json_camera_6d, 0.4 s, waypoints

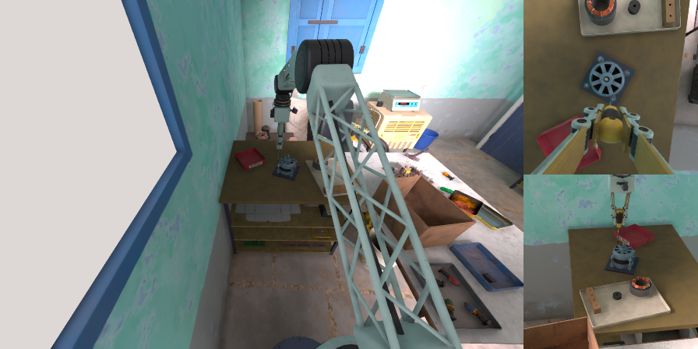R 109 -193 1129, 0 76 66, -6 65 -75, 29. Base. Camera 837, 0 -75 -66
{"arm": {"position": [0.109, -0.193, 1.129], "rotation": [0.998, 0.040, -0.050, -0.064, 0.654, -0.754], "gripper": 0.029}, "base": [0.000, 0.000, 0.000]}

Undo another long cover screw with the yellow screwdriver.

{"arm": {"position": [0.106, -0.204, 1.143], "rotation": [0.745, 0.439, -0.502, -0.667, 0.492, -0.559], "gripper": 0.000}, "base": [0.000, 0.000, 0.000]}
